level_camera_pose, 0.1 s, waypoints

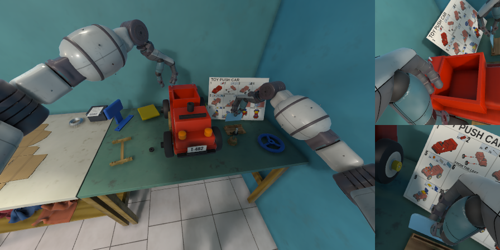R 311 480 663, -25 97 -4, -15 0 99, 0, tips 21 49 152, 33 67 154, 8 67 154. L -110 276 668, 0 100 -1, -71 0 -70, 47, tips 21 -24 153, 34 -91 154, 8 -92 154. Base. Head -9 41. Camera 1413, 0 66 75, 100 0 0
R578620416475597496485500599000t500500500i500500500m500500500 L473569417500600499429500430047t500500500i500500500m500500500 B500500500 E500500

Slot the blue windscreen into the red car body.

R560600408476597497484499599000t503525490i498488495m500487493 L480577440500600500438500421047 E499500
